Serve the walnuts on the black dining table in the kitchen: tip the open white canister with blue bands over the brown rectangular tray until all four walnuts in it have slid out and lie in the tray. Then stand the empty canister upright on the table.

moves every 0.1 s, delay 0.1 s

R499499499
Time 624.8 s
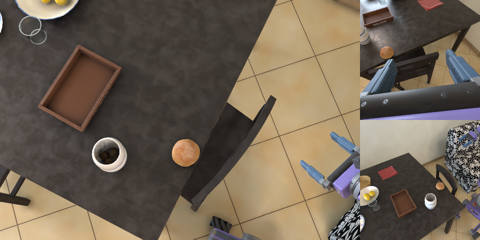C576 R588784303449554567574489566094e622697233

R493499501500499501500
R482499506500496502500
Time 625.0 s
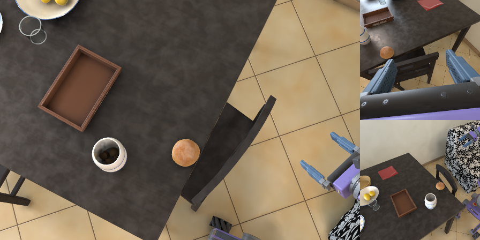C576 R588784303448554567574489566094e622697233

R469500510501493503500
R457502513501491504500
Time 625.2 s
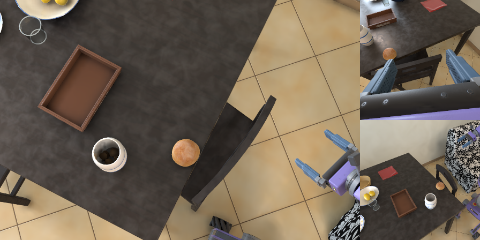C576 R583784305445553564571490569094e621697235

R451504513501489505500
R448506512501489506500e491517535
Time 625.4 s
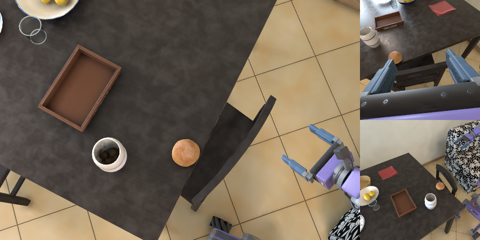C576 R573785308438551560566492574094e621700240

R448508509501489506500e490519535
R449508507501489506500
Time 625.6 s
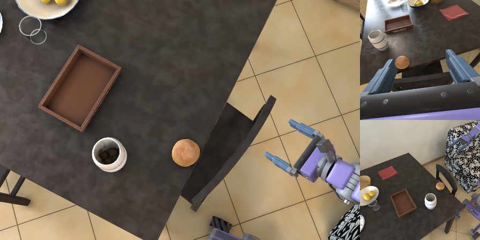C576 R562787311431547555560495580094e619704248

R449510506501489506500
R449511506501489506500
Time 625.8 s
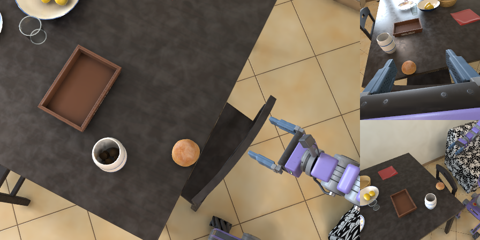C576 R551789312425544549553497585094e616708256

R450512504501489506500
R450513502501490506500e476526537
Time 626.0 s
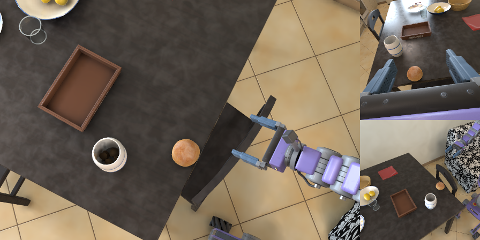C576 R540792314419540542546499589094e613713264

R450513501501490506500e472525536
R450514501501489506500
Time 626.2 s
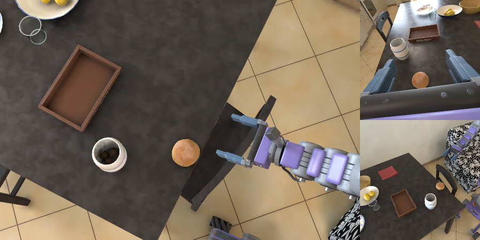C576 R529795315414537536538500592094e608719272

R451515501501489506500
R451515499501490506500
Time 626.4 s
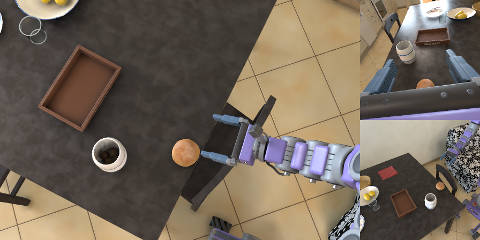C576 R518799315410533528530501595094e600724280

R452516498501490506500
R453517499502490506500
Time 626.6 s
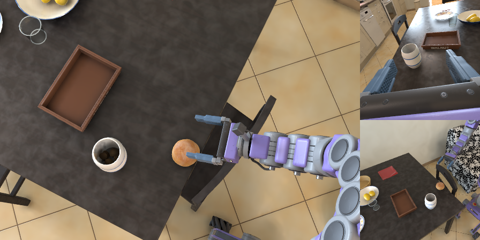C576 R507802315406529520522502598094e592730287

R453518497501490506500
R453518497501490506500
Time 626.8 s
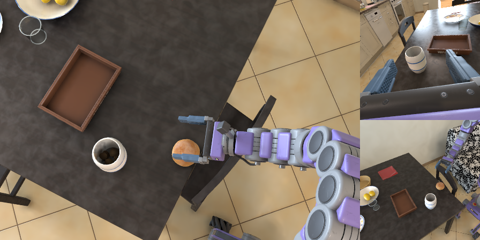C576 R496806315404524512513502599094e583736293

R453519495501490506500
R454520495501490506500
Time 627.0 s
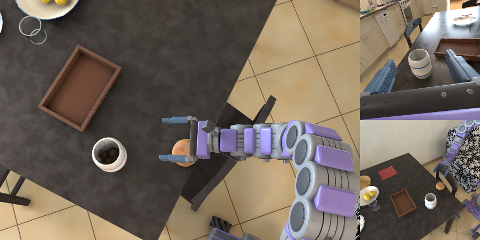C576 R486811314402520504505502600094e573742298

R455521494501490506500
R457522495501490506500
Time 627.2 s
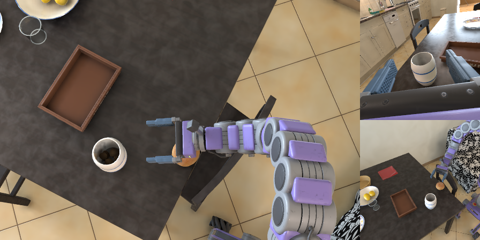C576 R476815313401516496496502600094e562749302

R463519494501492506500
R472517494501494504500
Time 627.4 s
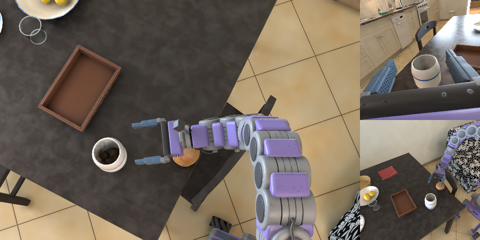C576 R466821312401512488488501599094e552757305

R484509496501497503500
R495503497
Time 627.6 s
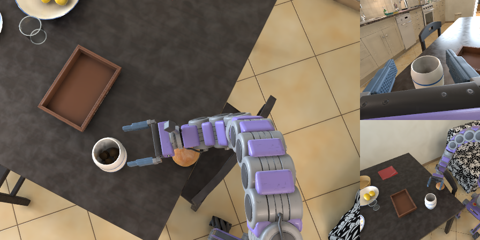C576 R461824311402510483483500599094e545763306

hold
hold
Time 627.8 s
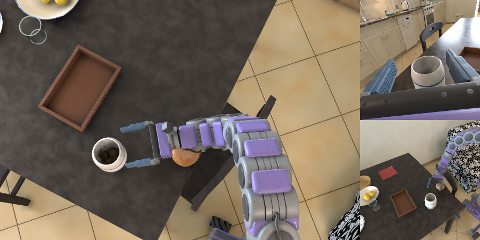C576 R460825311402509484484500599094e543765306

R500498500500500500500
hold
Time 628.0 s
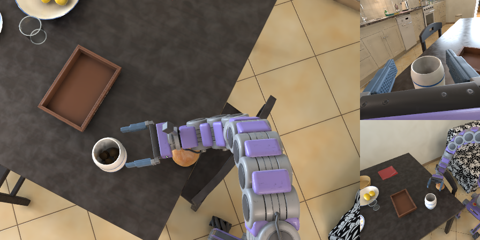C576 R460825311402509484484500599094e543765306

R497500499
R484505498
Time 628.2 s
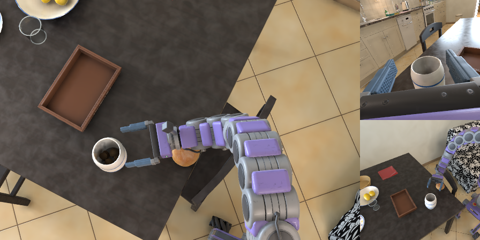C576 R460825311402509484484500599094e543765306

R471511498
R468515497
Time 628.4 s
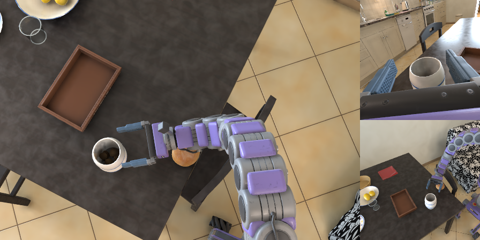C576 R455826311402509483483500599094e540767306

R473516496
R480514496
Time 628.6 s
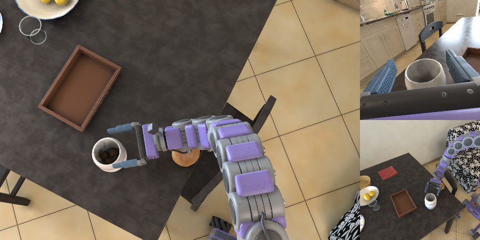C576 R449830311402509483483500599094e533771305

R486512497
R491510498
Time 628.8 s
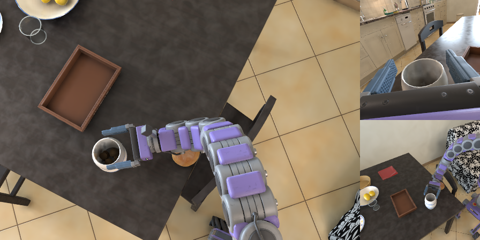C576 R445833310402509483483500599094e529774304

R494508497500500500500
R497506497
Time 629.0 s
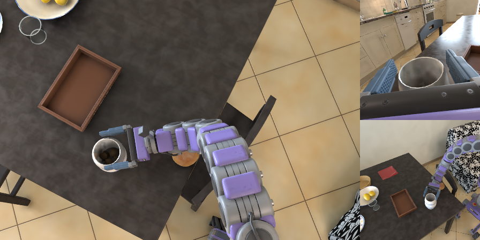C576 R443836310402509483483500599094e526777303

R498504498
hold
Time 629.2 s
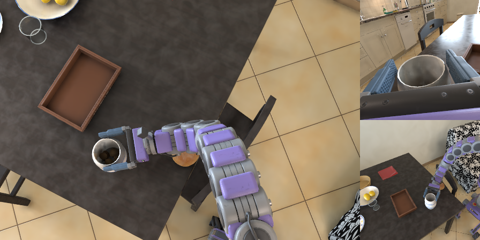C576 R442837310402509483483500599094e525779303

hold
R500498499501500500460
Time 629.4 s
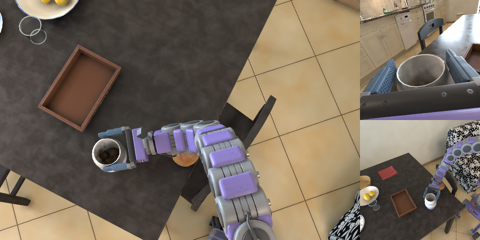C576 R442838310402509483483500599094e525780303

R500498499501500500460
R501498499500500500460
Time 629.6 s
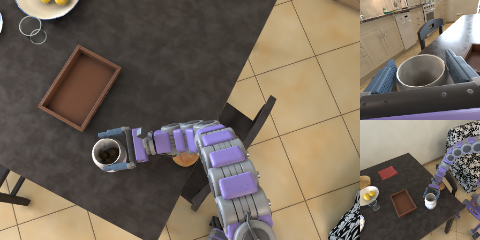C576 R442838310402509483483500599092e525779303

R501498499500500500490
R501498499500500500490
R501498499500500500490
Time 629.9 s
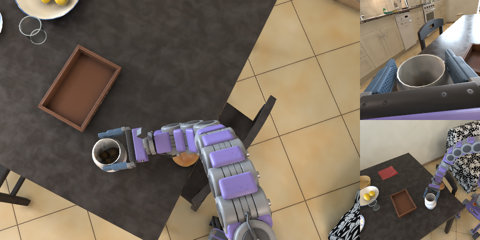C576 R442838310402509483483500599091e525779303

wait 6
R501497499
R501496498
hold
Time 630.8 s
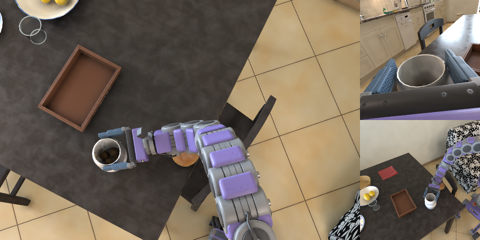C576 R442837310402509483483500599091e525779303

hold
hold
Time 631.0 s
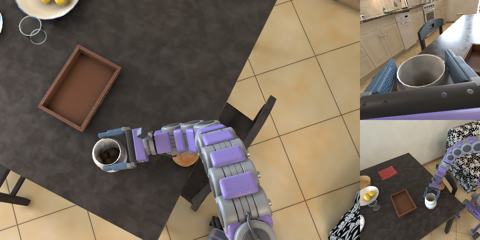C576 R442837310402509483483500599091e525779303

R501484499499501500500
R500471500498502500500
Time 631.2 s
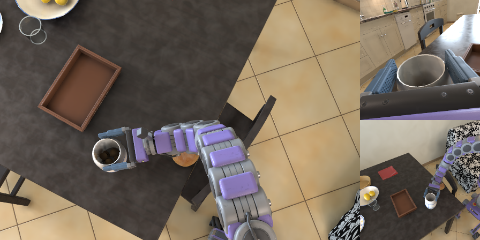C576 R442837310402509483483500599091e525779303

R498465503493504500500
R494467508488507500500
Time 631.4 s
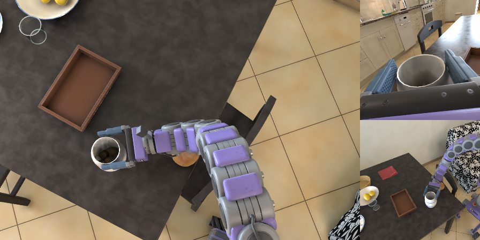C576 R442830310402509485486503599091e526773303

R492472513486509501500
R490482516485510501500
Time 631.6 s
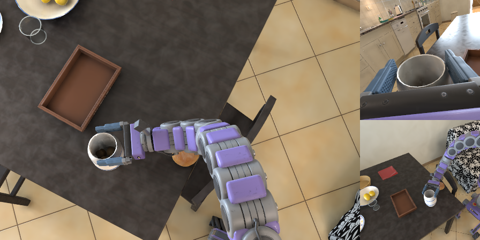C576 R440823313401508491492513599091e526767302

R488489520485510501500
R487493523485510501500
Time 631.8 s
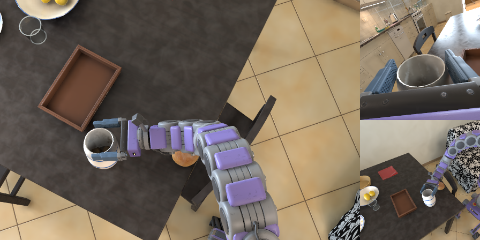C576 R438821317400507497499525597091e525765301

R486497525485510502500
R484499527484510502500
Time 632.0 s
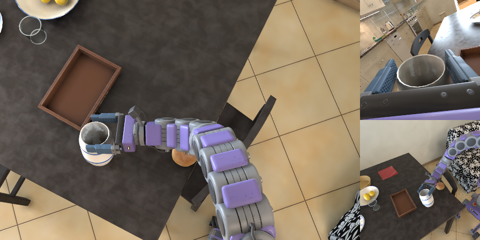C576 R435820323400506504505535593091e523765300

R483501528484510502500
R483501529485510503500
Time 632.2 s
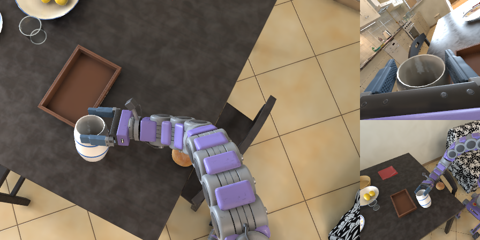C576 R431820329401505510511546588091e519767299

R483502530485510504500
R483502530485510504500
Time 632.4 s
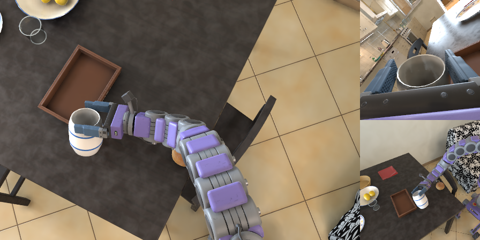C576 R427821336401504516516556581091e515770299

R483505530484510504500
R484504530484510505500
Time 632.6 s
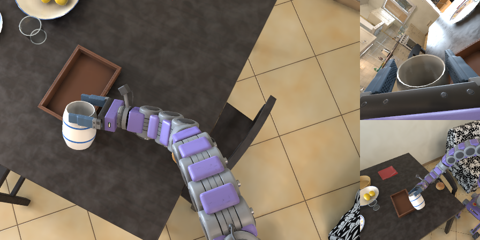C576 R423823343403504522519565573091e511774298

R485505528485510506500
R486507526485510506500e486527499
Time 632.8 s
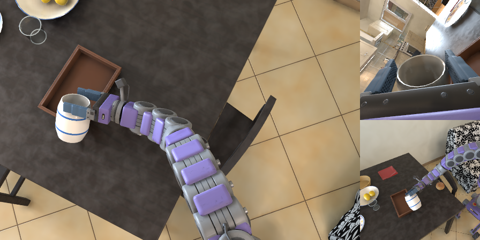C576 R419824350404503529521574564091e507779298

R487507524485510507500e488526498
R490510521485510507500e488531496
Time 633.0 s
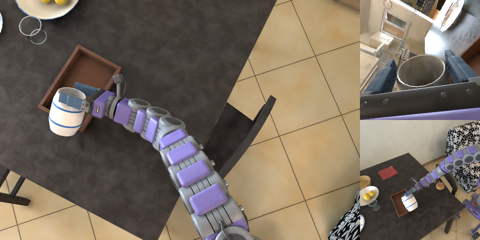C576 R416826356406502535522581554091e503784297

R491509517486510509500e489532493
R493511513485510509500
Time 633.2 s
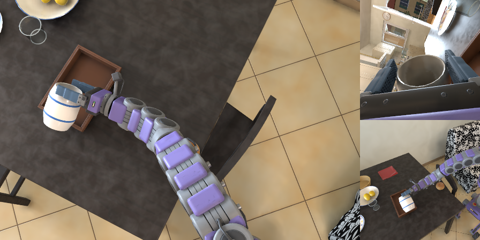C576 R413829360409501542521587544091e501790296

R496509509486509509500
R498509505487508509500
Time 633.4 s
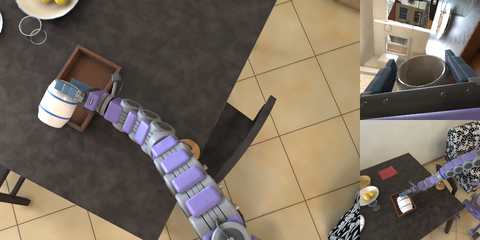C576 R411832363412500548518593532091e499796295

R499504500492505506500
hold
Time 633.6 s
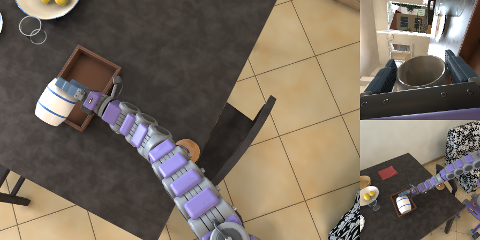C576 R411834364415499553514596524091e497801293

hold
hold
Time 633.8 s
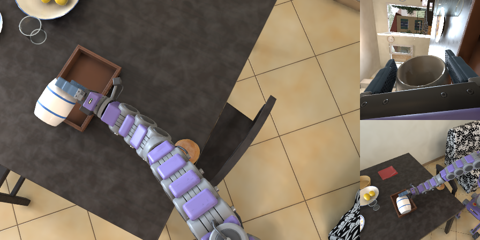C576 R411834364415499553514596523091e496801292

R501497499499500501500
hold
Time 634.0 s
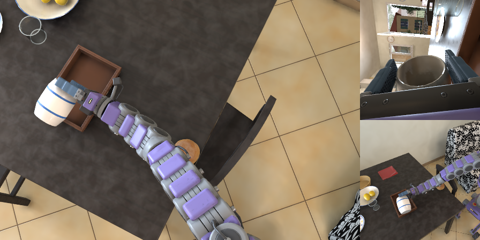C576 R411834364415499553514596523091e496801292

R501497498493500505500
R500497498482500512500
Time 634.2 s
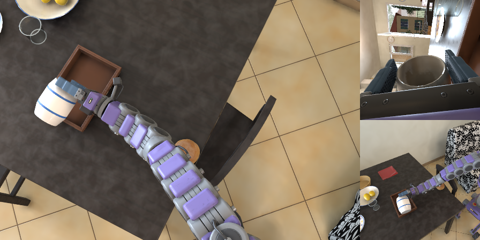C576 R411834364415499553513597521091e496801292

R501497499475500517500
R501497498473499518500
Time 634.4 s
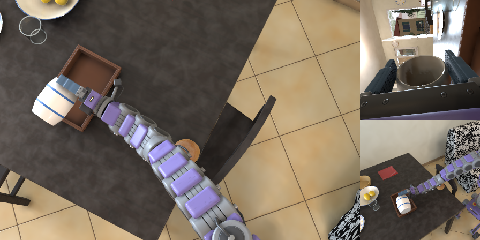C576 R411834365416499554502600505091e497801293

R501498498474499516500
R501497499476499515500
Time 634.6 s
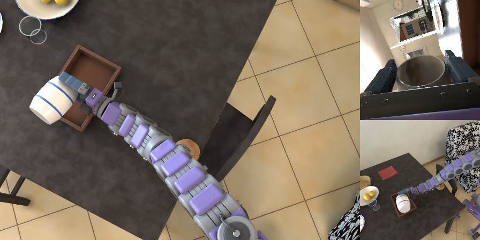C576 R411834365416499554489598485091e498802294

R501497498480499513500e499504499
R501496498483500511500
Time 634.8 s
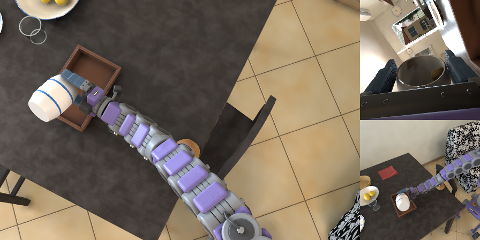C576 R411835365416499554479592468091e500802294

R499496497485500509500
R500497498487500509500
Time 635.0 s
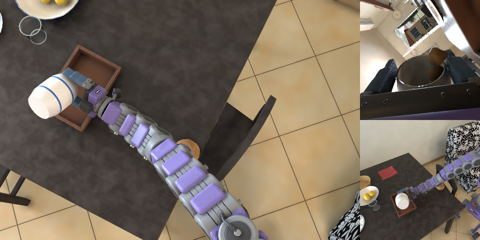C576 R411834365416499554472586458091e499801294

R501497498488500508500
R501497498489499508500
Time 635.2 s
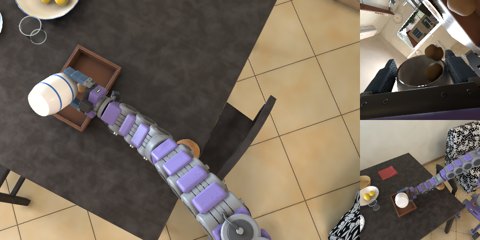C576 R411835365416499554467580450091e499802294

R501496498491499506500
hold
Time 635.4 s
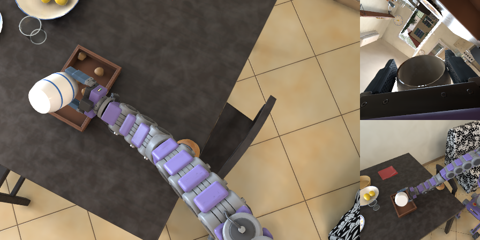C576 R411834365415499553463573443091e500802294

hold
hold
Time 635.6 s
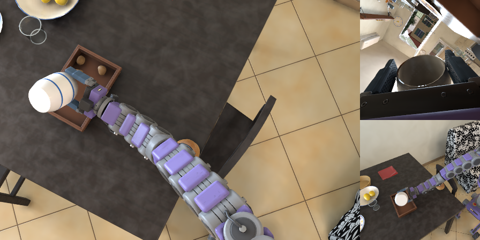C576 R411834364415499553463572442091e500802295

R501497498500500501500
hold
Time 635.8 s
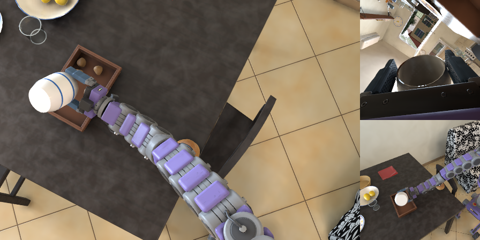C576 R411834364415499553463572442091e500802295

hold
hold
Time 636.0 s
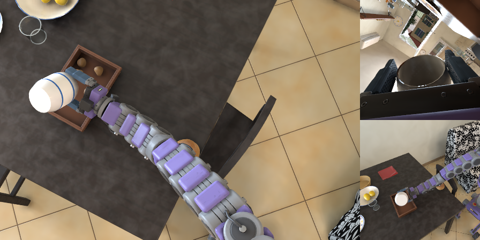C576 R411834364415499553462572442091e500802295

hold
hold
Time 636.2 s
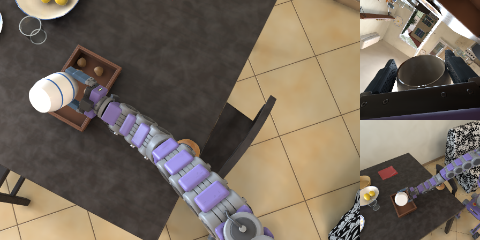C576 R411834364415499553462572442091e500802295

R501497499514500491500
R501497499529501482500
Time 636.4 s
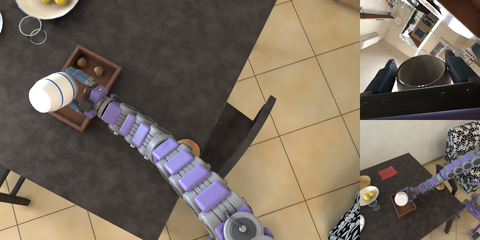C576 R411834364415499553464574444091e500802295

R500497498538501477500
R500498498541501475500
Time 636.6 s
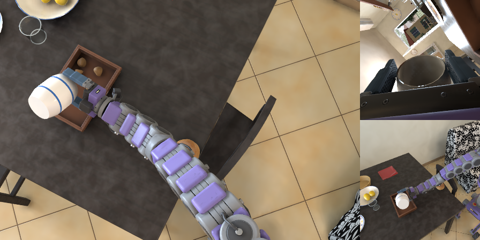C576 R411834365415499553477591466091e499801294

R500498498540501475500
R500496498535501479500
